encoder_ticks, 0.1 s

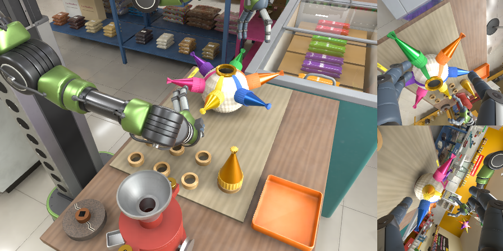R joints -3 25 60 42 -79 -128, 584 4 173, -31 91 -26, -52 7 85, 111, tips 0 -65 145, 12 63 147, -12 63 147. L joints 27 26 85 51 -83 129, 650 366 250, 16 -27 -95, 81 -51 28, 110, tips 0 64 145, 12 -63 146, -12 -63 146. Torso joints 800. Base. Camera 858 -540 688, -34 64 -69, 90 44 -3
2018,2336,2730,2523,1152,588,111,0,-65,145,12,63,147,-12,63,147,2355,2341,3010,2628,1105,3517,110,0,64,145,12,-63,146,-12,-63,146,800,0,0,2048

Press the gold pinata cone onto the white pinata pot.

2011,2343,2728,2470,1176,531,111,0,-64,145,12,64,147,-12,63,147,2355,2341,3010,2628,1105,3517,110,0,65,145,12,-63,146,-12,-63,146,800,0,0,2048
